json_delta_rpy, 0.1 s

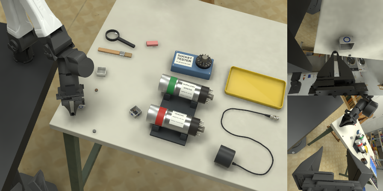R 253 -170 134, 9 84 -53, 71 32 63, 75. L 277 128 22, 22 -55 -81, 93 37 0, 10. Camera 551 -598 1175, -5 59 -81, 98 18 7

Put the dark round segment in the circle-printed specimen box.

{"left": {"position": {"x": 2.0, "y": 6.3, "z": 7.9}, "rotation": {"roll": -1.1, "pitch": -0.4, "yaw": -0.1}, "grip": 0.09}}
